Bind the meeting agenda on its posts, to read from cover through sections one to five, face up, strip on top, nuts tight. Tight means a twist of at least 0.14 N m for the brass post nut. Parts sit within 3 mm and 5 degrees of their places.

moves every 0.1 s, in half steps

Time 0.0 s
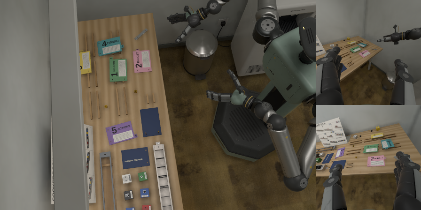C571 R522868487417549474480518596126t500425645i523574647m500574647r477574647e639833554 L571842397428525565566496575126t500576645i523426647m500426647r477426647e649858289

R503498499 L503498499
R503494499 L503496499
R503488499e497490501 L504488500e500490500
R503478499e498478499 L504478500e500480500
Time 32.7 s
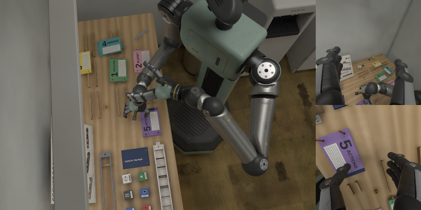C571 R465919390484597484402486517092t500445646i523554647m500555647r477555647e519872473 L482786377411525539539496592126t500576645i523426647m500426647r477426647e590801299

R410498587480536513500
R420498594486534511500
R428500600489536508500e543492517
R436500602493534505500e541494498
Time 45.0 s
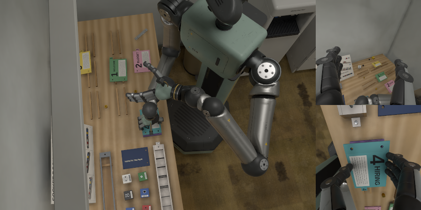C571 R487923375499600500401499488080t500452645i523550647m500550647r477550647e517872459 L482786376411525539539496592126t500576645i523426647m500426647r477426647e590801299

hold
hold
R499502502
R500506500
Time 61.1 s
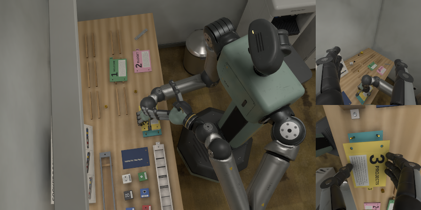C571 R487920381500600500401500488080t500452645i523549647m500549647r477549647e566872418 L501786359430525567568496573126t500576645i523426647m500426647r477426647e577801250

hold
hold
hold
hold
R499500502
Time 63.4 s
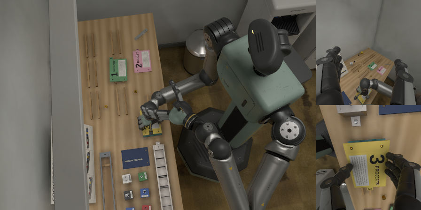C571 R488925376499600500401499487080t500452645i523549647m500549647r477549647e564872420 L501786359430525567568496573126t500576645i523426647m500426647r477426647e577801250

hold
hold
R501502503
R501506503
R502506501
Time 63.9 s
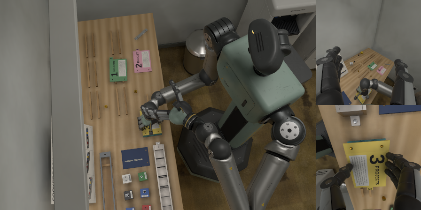C571 R488926376499600500401499487080t500452645i523549647m500549647r477549647e564872421 L501786359430525567568496573126t500576645i523426647m500426647r477426647e577801250

R502504501
R502504501
hold
hold
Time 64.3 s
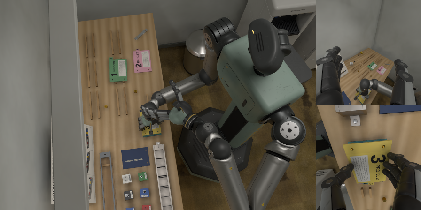C571 R488927376499600500401499487070t500455645i523552647m500543647r477543647e564872421 L501786359430525567568496573126t500576645i523426647m500426647r477426647e577801250

hold
hold
R504498502
R508498502
hold
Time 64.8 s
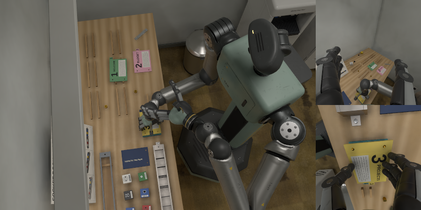C571 R489927376499600500401499488067t500457645i523554646m500542647r477543647e564872422 L501786359430525567568496573126t500576645i523426647m500426647r477426647e577801250

hold
hold
hold
R499498502
hold
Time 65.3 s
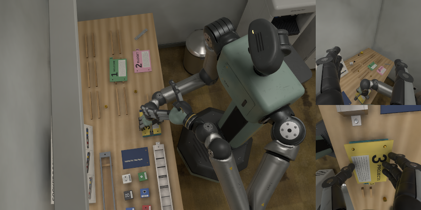C571 R489927376499600500401499487067t500457645i523554646m500542647r477543647e564872422 L501786359430525567568496573126t500576645i523426647m500426647r477426647e577801250

hold
hold
R508498502
R513498502
R507500504
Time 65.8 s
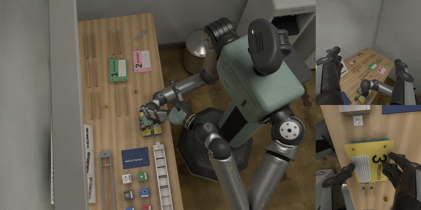C571 R490927376499600500401499487066t500458645i523555646m500542647r477543647e565872422 L501786359430525567568496573126t500576645i523426647m500426647r477426647e577801250

hold
R498498504
R496498503
R496498500
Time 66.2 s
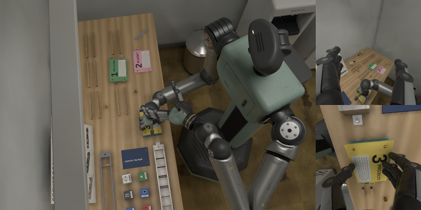C571 R489927376499600500401499487066t500458645i523555646m500542647r477543647e565872422 L501786359430525567568496573126t500576645i523426647m500426647r477426647e577801250

hold
R501498498
R504498497
R505498498
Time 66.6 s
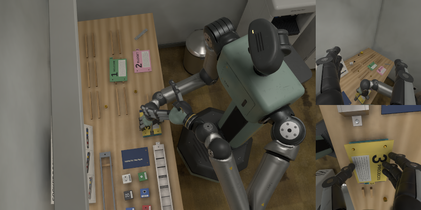C571 R489927376499600500401499487066t500458645i523555646m500542647r477543647e564872422 L501786359430525567568496573126t500576645i523426647m500426647r477426647e576801250

hold
R505498503
R504498504
hold
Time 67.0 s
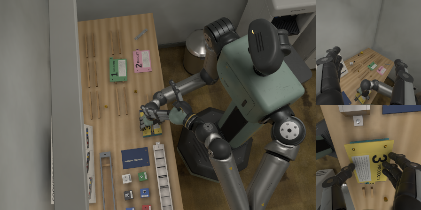C571 R490927376499600500401499487066t500458645i523555646m500542647r477543647e565872422 L501786359430525567568496573126t500576645i523426647m500426647r477426647e576801250

R499500502
hold
R499498502
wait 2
R500498504
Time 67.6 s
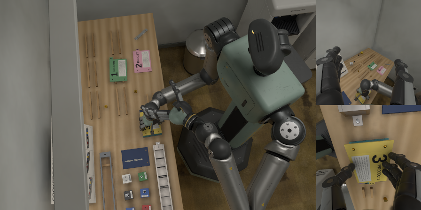C571 R489927376499600500401499487066t500458645i523555646m500542647r477543647e565872422 L501786359430525567568496573126t500576645i523426647m500426647r477426647e577801250

R499498506
R498498504
R496498498
R500498496
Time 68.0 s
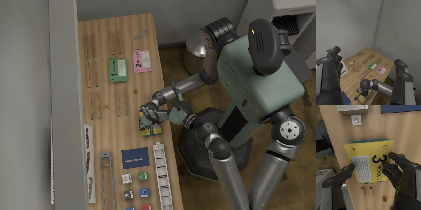C571 R489927376499600500401499487066t500458645i523555646m500542647r477543647e564872422 L501786359430525567568496573126t500576645i523426647m500426647r477426647e577801250

R504498496
R506498496
R507498499
R507498504
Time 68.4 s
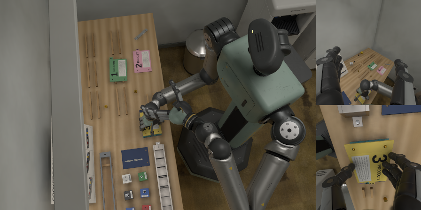C571 R490927375499600500401499487066t500458645i523555646m500542647r477543647e564872422 L501786359430525567568496573126t500576645i523426647m500426647r477426647e576801250

R506498505
R503500508
R500500509
R496498507
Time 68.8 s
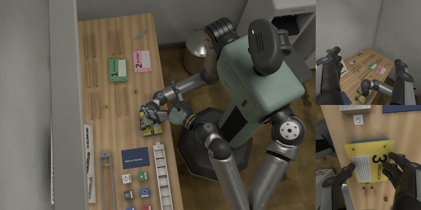C571 R490927377499600500401499487066t500458645i523555646m500542647r477543647e565872422 L501786359430525567568496573126t500576645i523426647m500426647r477426647e577801250

R496498503
R498498499
R502498496
hold
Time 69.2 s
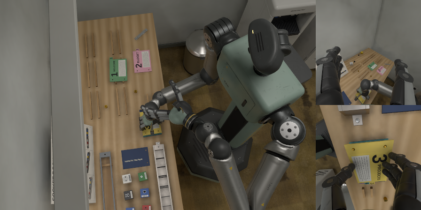C571 R489927376499600500401499487066t500458645i523555646m500542647r477543647e565872422 L501786359430525567568496573126t500576645i523426647m500426647r477426647e577801250

hold
hold
R502492501t500508499
R502486501t500503500i500489500m500501500r500501500
R502484501t500496500i500491500m500504500r500503500
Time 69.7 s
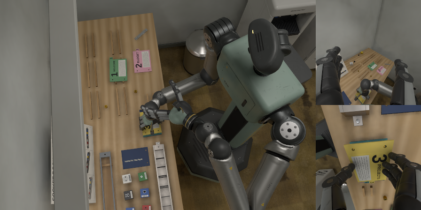C571 R489925376499600500401499487067t500457645i523554646m500542647r477543647e565872422 L501786359430525567568496573126t500576645i523426647m500426647r477426647e576801250

R502486496t500495500i500490500m500503500r500502500
R501488485t500493500i500494501m500506500r500505500
R501490471500498500500i500494501m500503500r500503500
R500494460t500495499i500498500m500504500r500504500
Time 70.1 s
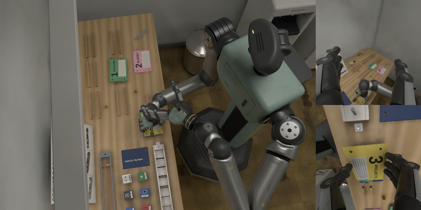C571 R489923371499600500401499487079t500450645i523547647m500547647r477547647e564872420 L501786359430525567568496573126t500576645i523426647m500426647r477426647e577801250

R500498455501498498500t500498500i500501500m500502500r500502500
R500502464i500503500m500502500r500502500
R502506474i500503500
R502506487
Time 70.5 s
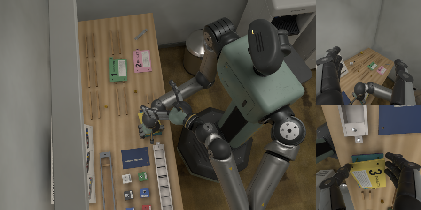C571 R489924364500600500401500486083t500448645i523549647m500549647r477549647e559871417 L501786359430525567568496573126t500576645i523426647m500426647r477426647e576801250

hold
hold
hold
R502494501t500501500
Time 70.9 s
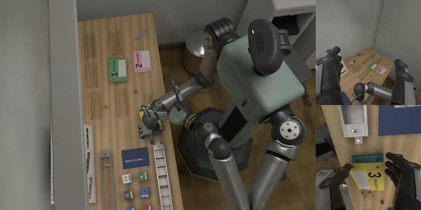C571 R489924364500600500401501486083t500448645i523550647m500549647r477550647e559871417 L501786359430525567568496573126t500576645i523426647m500426647r477426647e576801250

R502490501
hold
R501498503
R501502503
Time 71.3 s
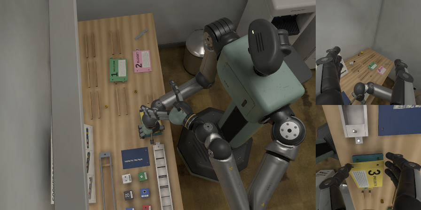C571 R489923364500600500401500486083t500449645i523550647m500549647r477550647e559871416 L501786359430525567568496573126t500576645i523426647m500426647r477426647e577801250

hold
R499500502
R500502500
R500502500499498502500
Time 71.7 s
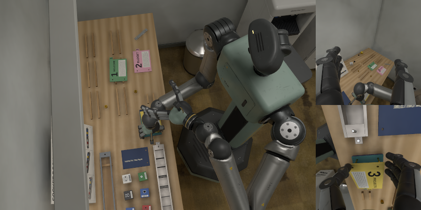C571 R489924364500600500401500486083t500449645i523550647m500549647r477550647e559871417 L501786359430525567568496573126t500576645i523426647m500426647r477426647e577801250

R500502500
hold
R501500503
hold
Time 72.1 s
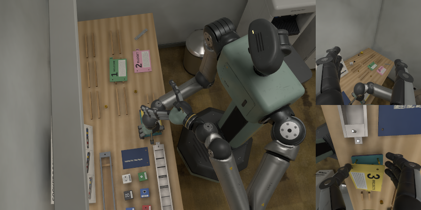C571 R489924364500600500401500485083t500449645i523550647m500549647r477550647e559871417 L501786359430525567568496573126t500576645i523426647m500426647r477426647e577801250

hold
R502498501
R502496501
R502494501
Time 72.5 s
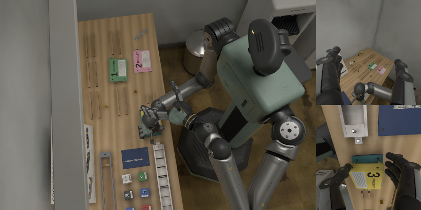C571 R489924364500600500401500485083t500449645i523550647m500549647r477550647e559871417 L501786359430525567568496573126t500576645i523426647m500426647r477426647e577801250

R501492503t500499500m500501500r500501500
R501490503
R501488503t500498500i500502500m500502500r500502500
R502486510496500498500t500497500i500504500m500503500r500503500
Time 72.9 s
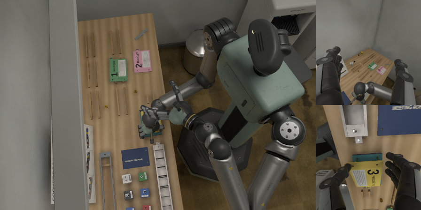C571 R489922364500600499401500485085t500448645i523550647m500550647r477551647e559871416 L501786359430525567568496573126t500576645i523426647m500426647r477426647e577801250

R502488519494500499500t500497500i500503500m500503500
R501492516496500500500
Re501502507
R501498503
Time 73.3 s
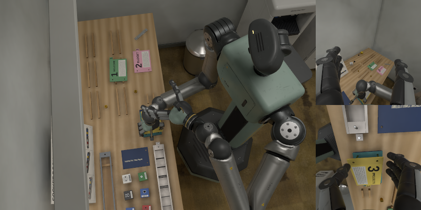C571 R489920366500600497401500485089t500446645i523553647m500553647r477553647e562871416 L501786359430525567568496573126t500576645i523426647m500426647r477426647e576801250

Re494502517
R502496505498500499500t500498500i500502500m500502500r500502500
R501492516494500499500t500497500i500503500m500503500r500503500
R502488523489500499500t500498500i500502500m500502500r500502500
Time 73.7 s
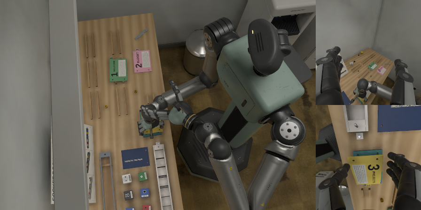C571 R489919368501600494401500485093t500444645i523554647m500554647r477554647e564872417 L501786359430525567568496573126t500576645i523426647m500426647r477426647e576801250

R501486525489500499500t500496500i500504500m500504500r500504500
R501488521492500498500t500496500i500504500m500504500r500504500e516498495
R503494513t500496500e504502511
Re494504517
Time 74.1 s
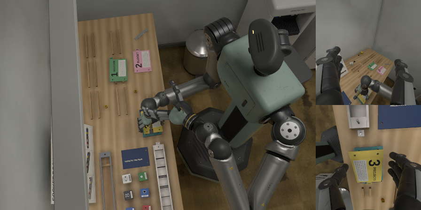C571 R489918372502599489401500485100t500441645i523558647m500558647r477558647e568871416 L501786359430525567568496573126t500576645i523426647m500426647r477426647e577801250

hold
Rt500500499e489502517
R500496509497500501500t500497500i500503500m500503500r500503500
R500490518493500501500
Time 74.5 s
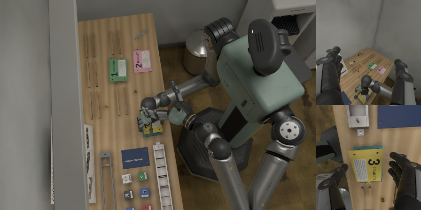C571 R489917373502599487401500485103t500439645i523560647m500560647r477560647e567872419 L501786359430525567568496573126t500576645i523426647m500426647r477426647e576801250

R503490517494500499500t500497500i500503500
Re498502504
Re488504516
R501498507498500499500t500498500i500502500m500503500r500503500
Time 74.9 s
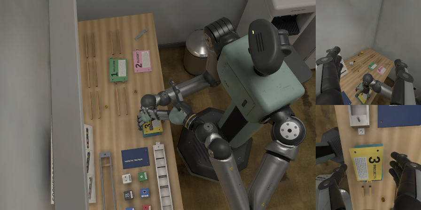C571 R489916374502599485401500485106t500437645i523561647m500561647r477561647e569872419 L501786359430525567568496573126t500576645i523426647m500426647r477426647e576801250

R501492516494500499500t500496500i500503500m500504500r500504500e504498496
R502488519494500499500t500497500e506498496
R503492513e499500502
R502498505e491502509
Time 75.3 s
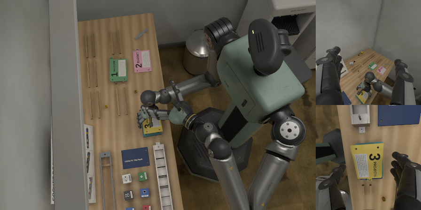C571 R489915377503598482401500485113t500434645i523564647m500565647r477565647e570871419 L501786359430525567568496573126t500576645i523426647m500426647r477426647e576801250

R500498504498500499500t500499500i500501500m500501500r500501500e488502512
R498494513496500500500t500497500i500503500m500503500r500503500e497500501
R499494520491500500500t500498500i500502500m500501500r500501500e508498488
R502504519492500498500t500497500i500503500m500503500r500503500
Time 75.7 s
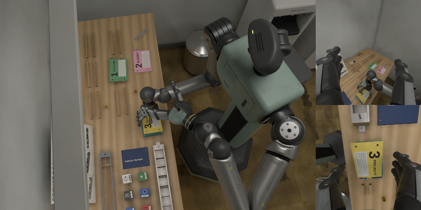C571 R489914380503597478401500485117t500432645i523567647m500567647r477567647e570871419 L501786359430525567568496573126t500576645i523426647m500426647r477426647e576801250

R502514514496500500500
R503512508t500498500
R503502504500500500500
hold
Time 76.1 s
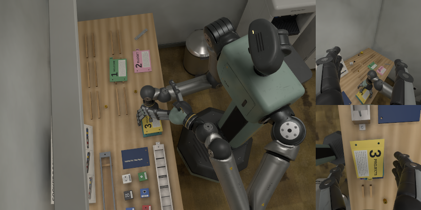C571 R489916381503597477401500485122t500429645i523569647m500569647r477569647e572871417 L501786359430525567568496573126t500576645i523426647m500426647r477426647e577801250

hold
hold
Re490502506
Re487504513
R502500501e485504513
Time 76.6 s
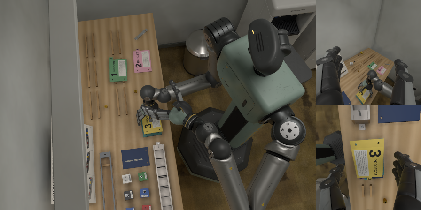C571 R489916381503597477401500485122t500429645i523569647m500569647r477569647e571871418 L501786359430525567568496573126t500576645i523426647m500426647r477426647e576801250

R502516496e489502504
R502536492e496498489
R502530492e497498487
R500512496501502503500e492500498
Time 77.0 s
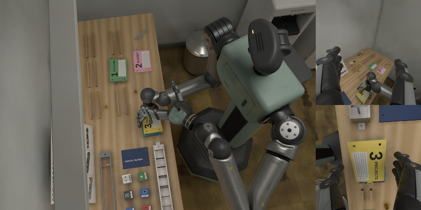C571 R489921380503597477401500485122t500429645i523569647m500569647r477569647e570871418 L501786359430525567568496573126t500576645i523426647m500426647r477426647e576801250

Re487502507
R502508501t500501500m500499500r500499500
R502526496
R502530492e493496479
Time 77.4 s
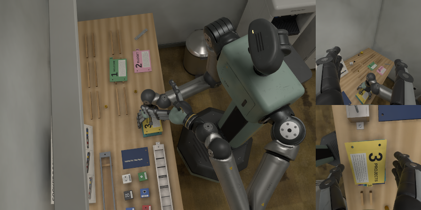C571 R489925379502597477401499486120t500430645i523569647m500568647r477568647e569871416 L501786360430525567568496573126t500576645i523426647m500426647r477426647e576801250

R503516495e483500494
R500502500502500501500e479502505
Re477500506
Re475500505
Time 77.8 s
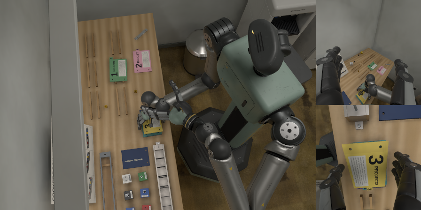C571 R489927378502597478401499486120t500430645i523569647m500568647r477568647e566871416 L501786359430525567568496573126t500576645i523426647m500426647r477426647e576801250

Re472502506
R501504498t500502500i500497500m500498500r500498500
R502516496t500506502i500497501m500498501r500497501
R503516495t500501500i500500499m500500499r500500499
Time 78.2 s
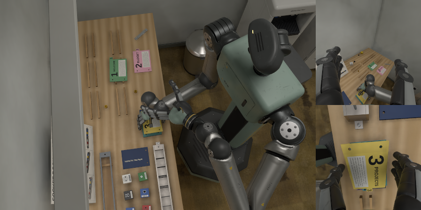C571 R489929378502597478401499486117t500432645i523567647m500567647r477566647e564871415 L501786359430525567568496573126t500576645i523426647m500426647r477426647e576801250

Rt500502501i500499500m500499500r500499500
R502500501t500510502i500495501m500495501r500495501
Rt500501500i500499500m500499500r500499500
Rt500497499m500501500r500501500
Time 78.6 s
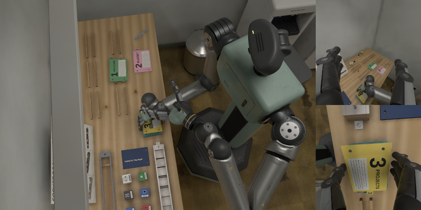C571 R489930378502598478401499486109t500438647i523564647m500564648r477564647e564871413 L501786359430525567568496573126t500576645i523426647m500426647r477426647e576801250

Ri500502499m500502499
R501498503
R500500504
R499500506
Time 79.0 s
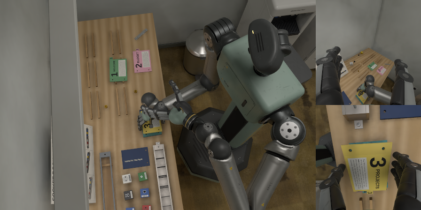C571 R489930378502598478401499486116t500432645i523566647m500566647r477566647e564871413 L501786359430525567568496573126t500576645i523426647m500426647r477426647e576801250

hold
hold
hold
hold
R502498501499498502500t500502500i500498500m500498500
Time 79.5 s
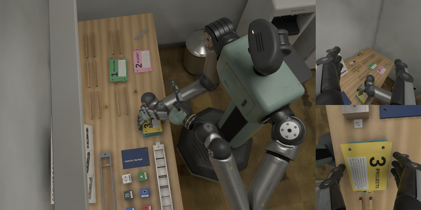C571 R488930379502598478401499486116t500432645i523566647m500566647r477566647e564871413 L501786359430525567568496573126t500576645i523426647m500426647r477426647e576801250

Rt500506500i500495500m500495500r500496500
Rt500509500i500492500m500492500r500493500
R502498501t500510500i500490500m500490500r500490500
Rt500508500i500495500m500495500r500491499
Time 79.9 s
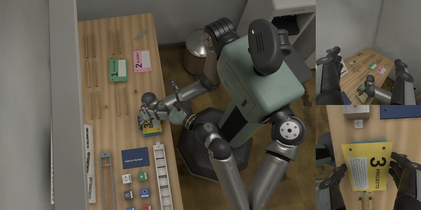C571 R489930378502597478401498485102t500439645i523559646m500558646r477558647e565871412 L501786359430525567568496573126t500576645i523426647m500426647r477426647e576801250

Rt500495500i500501500m500501500r500497499
Rt500502501i500497501m500497501r500501500
Rt500514502i500491501m500492501r500496501
Rt500525502i500485501m500486501r500489502
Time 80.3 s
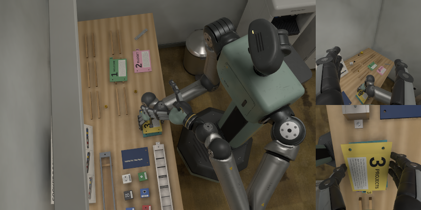C571 R489930378502597478401498485100t500439646i523557647m500557647r477556647e565871413 L501786359430525567568496573126t500576645i523426647m500426647r477426647e576801250

Rt500527501i500485501m500485501r500487501
Rt500528500i500482500m500483500r500486500
R501496503m500483500
R500490504
R501482507i500484501
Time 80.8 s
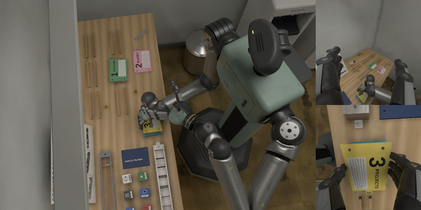C571 R488928379501597478401498485099t500438645i523556646m500555647r477555647e564871414 L501786359430525567568496573126t500576645i523426647m500426647r477426647e576801250

R501476507
R502474510
R502474510
R502466510501500498500
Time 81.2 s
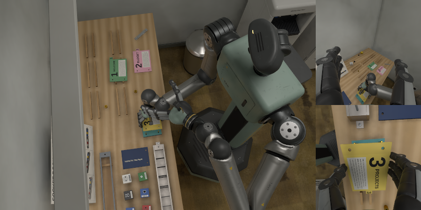C571 R489923380502597478401498485099t500439645i523556646m500555647r477555647e562872422 L501786359430525567568496573126t500576645i523426647m500426647r477426647e576801250

R501460512
R500472509
hold
hold
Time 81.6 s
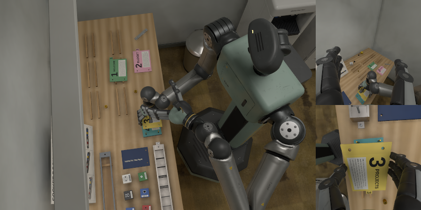C571 R488918381502598478401499485099t500439645i523556646m500555647r477555647e558872429 L501786360430525567568496573126t500576645i523426647m500426647r477426647e577801250

hold
hold
R496506496521498502500
R492518494540496504500
